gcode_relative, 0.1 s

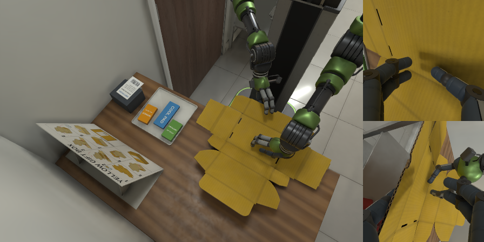R 360 53 91, 62 58 -53, 39 36 85, 64, tips 0 -43 145, 12 38 146, -12 38 146. L 500 103 37, -2 -61 -79, 3 79 -61, 28, tips 0 20 143, 12 -26 146, -12 -26 146. Base. Camera 930 103 979, -34 -32 -88, -55 83 -9

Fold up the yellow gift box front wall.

T1 G91 G1 X7.8 Y0.0 Z2.0 A-0.3 B0.2 C-0.4 S48.7
T1 M100 (thumb) 0.0 1.3 0.1
T2 G91 G1 X0.0 Y0.0 Z0.0 A0.0 B0.0 C0.0 S49.4
T2 M100 (thumb) 0.0 1.1 -0.3
